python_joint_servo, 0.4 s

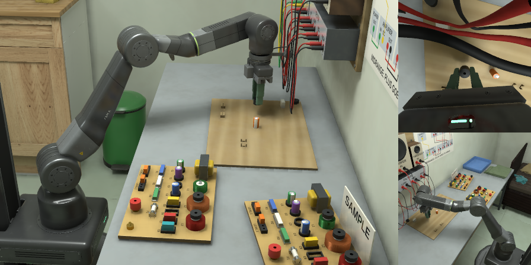R joints -26 43 34 0 103 9, 649 216 64, 0 0 -100, 29 -96 0, 24. Torso joints 91. Base. Camera 565 -1333 735, -6 89 -46, 100 7 1
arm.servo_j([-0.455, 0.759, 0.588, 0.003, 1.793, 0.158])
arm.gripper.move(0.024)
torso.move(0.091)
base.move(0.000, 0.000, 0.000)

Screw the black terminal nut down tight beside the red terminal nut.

arm.servo_j([-0.349, 0.585, 0.791, 0.003, 1.764, -0.032])
arm.gripper.move(0.019)
